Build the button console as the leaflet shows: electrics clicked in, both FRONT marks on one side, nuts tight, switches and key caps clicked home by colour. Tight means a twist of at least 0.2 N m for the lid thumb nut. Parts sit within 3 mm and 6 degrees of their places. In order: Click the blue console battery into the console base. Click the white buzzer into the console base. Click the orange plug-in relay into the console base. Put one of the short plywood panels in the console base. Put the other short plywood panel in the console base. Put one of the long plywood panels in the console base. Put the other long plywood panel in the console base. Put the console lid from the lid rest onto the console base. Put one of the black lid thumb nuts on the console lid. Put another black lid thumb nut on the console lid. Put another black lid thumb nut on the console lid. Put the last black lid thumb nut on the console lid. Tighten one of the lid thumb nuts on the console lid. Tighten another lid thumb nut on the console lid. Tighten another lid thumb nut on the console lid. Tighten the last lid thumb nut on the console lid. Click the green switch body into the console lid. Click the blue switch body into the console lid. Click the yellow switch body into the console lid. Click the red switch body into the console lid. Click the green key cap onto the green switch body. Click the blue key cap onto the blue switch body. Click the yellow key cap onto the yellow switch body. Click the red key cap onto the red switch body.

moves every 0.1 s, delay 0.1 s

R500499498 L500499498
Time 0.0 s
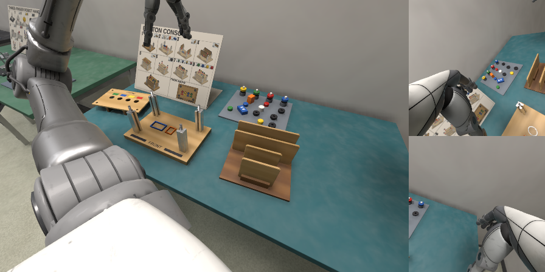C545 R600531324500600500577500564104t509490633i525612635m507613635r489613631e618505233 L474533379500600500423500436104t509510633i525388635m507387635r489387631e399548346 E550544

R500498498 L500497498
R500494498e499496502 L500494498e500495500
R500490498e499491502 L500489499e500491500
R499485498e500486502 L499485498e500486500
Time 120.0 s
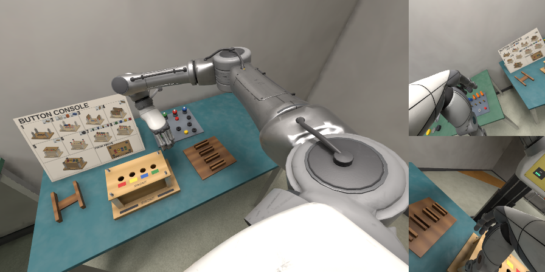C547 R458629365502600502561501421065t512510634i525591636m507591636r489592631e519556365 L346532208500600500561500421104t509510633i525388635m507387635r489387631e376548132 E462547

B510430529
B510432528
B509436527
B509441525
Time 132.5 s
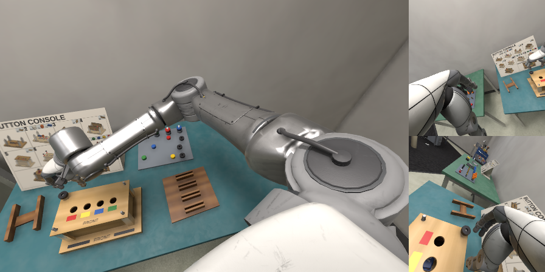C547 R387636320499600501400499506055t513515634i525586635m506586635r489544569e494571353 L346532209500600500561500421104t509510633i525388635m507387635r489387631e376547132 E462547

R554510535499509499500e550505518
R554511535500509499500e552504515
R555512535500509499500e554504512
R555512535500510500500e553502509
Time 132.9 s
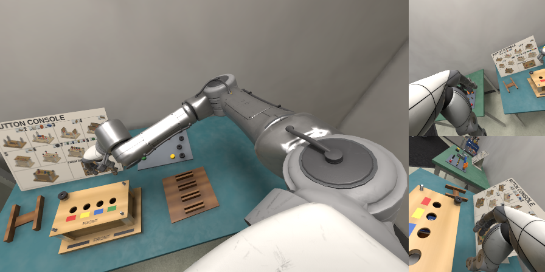C547 R409640335500600501402499518055t513515634i525586635m506586635r489543571e517574361 L346532208500600500561500421104t509510633i525388635m507387635r489387631e376548132 E462547

R555512535500510500500e553501506
R554511535500510499500
R553511534499509499500
R553512534499509500500
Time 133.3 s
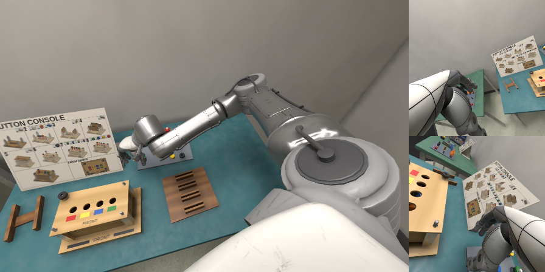C547 R431644350500600501405499532055t513515634i525586635m506586635r489543571e540575363 L346532208500600500561500421104t509510633i525388635m507387635r489387631e376548132 E462547

R553512535500509500500
R554513535500509500500e545492494
R552513533500508500500
R547514530500506499500
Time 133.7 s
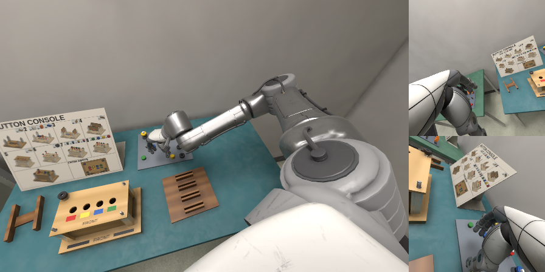C547 R453650364499600500410499544055t513515634i525586635m506586635r489543571e561573361 L345532208500600500561500421104t509510633i525388635m507387635r489387631e376548132 E462547

R539514525500504499500
R528513518500503500500
R518511511
R509506505501501500500
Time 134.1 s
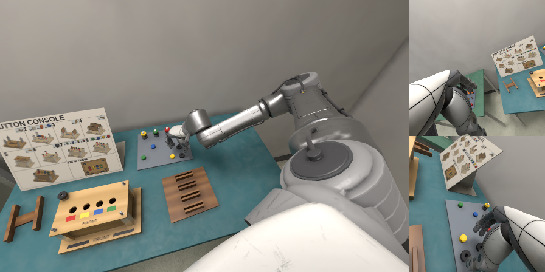C547 R470656375500600500414500551055t513515634i525586635m506586635r489543571e574572358 L345532208500600500561500421104t509510633i525388635m507387635r489387631e375548132 E462547

hold
hold
hold
hold
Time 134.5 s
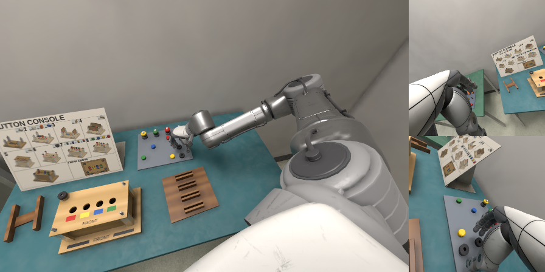C547 R471657376500600501414500551055t513515634i525586635m506586635r489543571e575572357 L345532208500600500561500421104t509510633i525388635m507387635r489387631e376548132 E462547

hold
R500500499
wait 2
R501502500t500501500i500499500
R501505500t501505500i500496500m500496500
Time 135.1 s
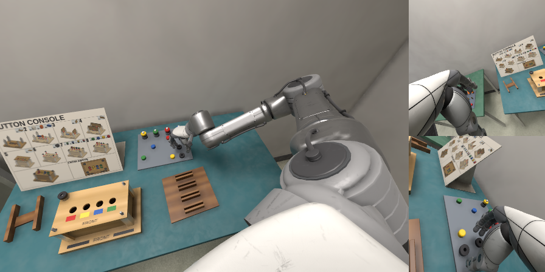C547 R471657376500600501414500551055t513515634i525586635m506586635r489543571e574573357 L345532208500600500561500421104t509510633i525388635m507387635r489387631e376548132 E462547

R501510500499500500500i500495500m500495500
R501513500t501505500i500495500
R501516500t501504500i500495500m500495500
R501518500i500495500m500496500
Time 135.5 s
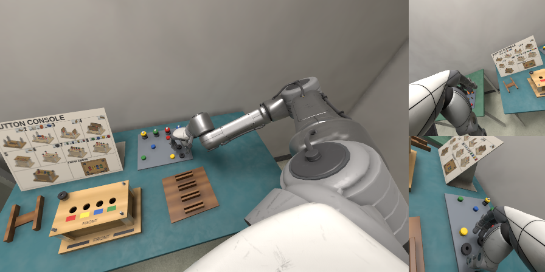C547 R471662376500600500414500551044t514521634i525581635m506581635r489543571e573576357 L345532208500600500561500421104t509510633i525388635m507387635r489387631e376548132 E462547

R501518499t500503500i500495500m500496500
R501515500t501503500i500495500m500496500
R501511500t501503500i500495500m500496500
R501507500t501504500i500495500m500496500
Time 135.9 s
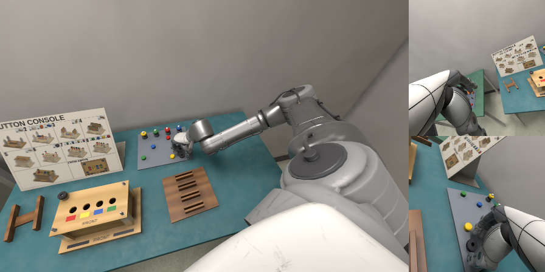C547 R471669376500600500414500551035t514524634i525574635m506576635r489543571e572581355 L345532208500600500561500421104t509510633i525388635m507387635r489387631e376548132 E462547

R501504499i500495500m500496500
Rt501503500i500495500m500496500
Rt501503500i500495500m500496500
Rt501504500i500495500m500496500
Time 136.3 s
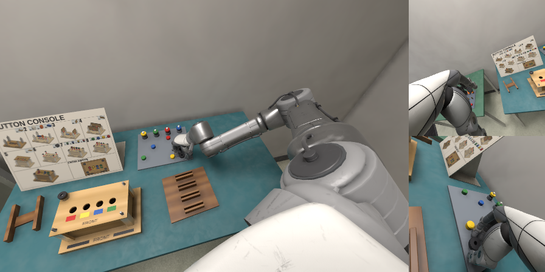C547 R471671376500600500414500551026t515528634i525569635m506572635r489543571e572583355 L345532208500600500561500421104t509510633i525388635m507387635r489387631e376548132 E462547

Ri500495500m500496500
Rt500499500i500500499m500496500
Ri500500499m500495500
hold
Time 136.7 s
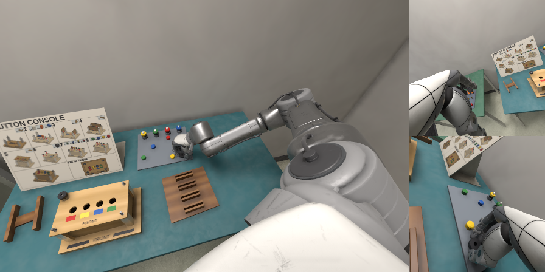C547 R471671376500600500414500551022t515529634i526566636m506567635r489543571e572583355 L345532208500600500561500421104t509510633i525388635m507387635r489387631e376548132 E462547

R501498500t501508499i499496500m500499499
R501490500t502516497i499493499m500497498r500500497e499490504
R500479499t502521494i499490497m500494496
R499465498t501515496i499491497m500493497r500500497
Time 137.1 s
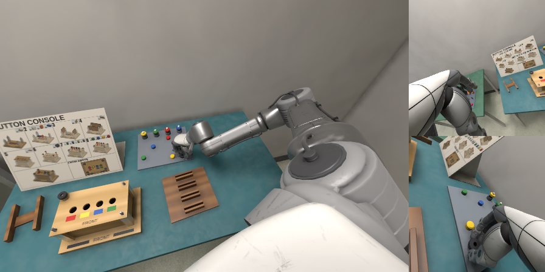C547 R471670376500600500414500551020t515530634i526565636m506566635r489544570e572581355 L345532208500600500561500421104t509510633i525388635m507387635r489387631e376548132 E462547

R497456495t501514496r500500497
R492447490t501515496r500500497
R485444483t501517495i498490496m500492496r500500497
R476447475t502519494i497489496m500491496r500501497e484475511
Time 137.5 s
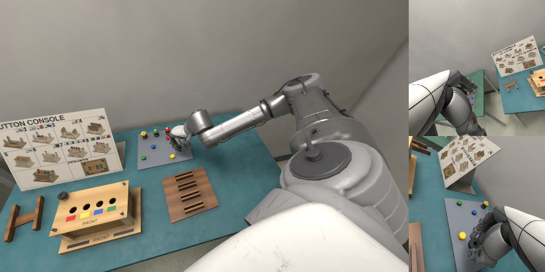C547 R469653374500600500414500551018t515531634i526565636m507566635r489544566e574570358 L345532208500600500561500421104t509510633i525388635m507387635r489387631e375548132 E462547

R468455467t502520494r500501497e474484512
R461466460t502521493r500501497e463497512
R458478456t502520494e454509510
R456488454t502520494r500501498e447514508
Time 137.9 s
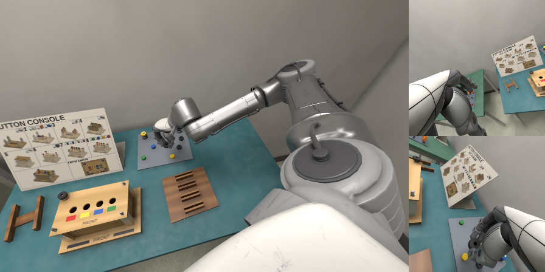C547 R454633359500600500414500551018t515531634i525565635m507566635r489545562e560565364 L345532208500600500561500421104t509510633i525388635m507387635r489387631e375547132 E462547

R455494453t502520494
R455497452t502520494r500502499
R456499452t502520494e437519495
R456499453t502520494e436516491
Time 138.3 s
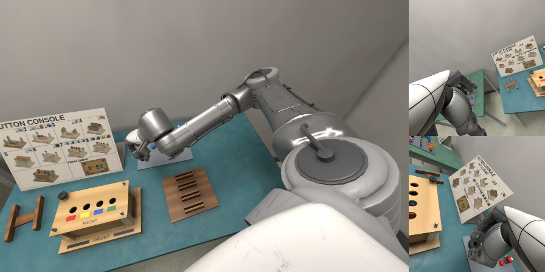C547 R435631340500600500414500551018t515531634i525565635m507566635r489546560e535573364 L345532208500600500561500421104t509510633i525388635m507387635r489387631e376548132 E462547

R455499453t502520494e436514487
R456499453t502520494e436513482
R456499452t502520494e437511477
R456499452t502520494e439510473
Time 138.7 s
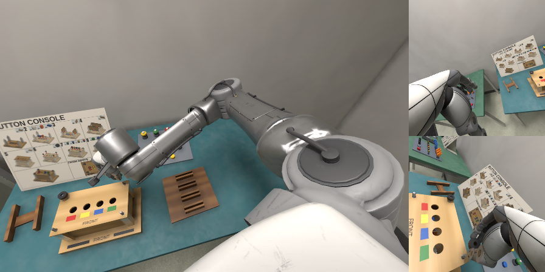C547 R416631320501600500414501551018t515531634i525565635m507566635r489547560e508578357 L346532208500600500561500421104t509510633i525388635m507387635r489387631e376547132 E462547

R456499453t502520494e441507469
R456501453t501520494e445506466
R457502454t501520494e448504463
R462505458t501520494e455505463
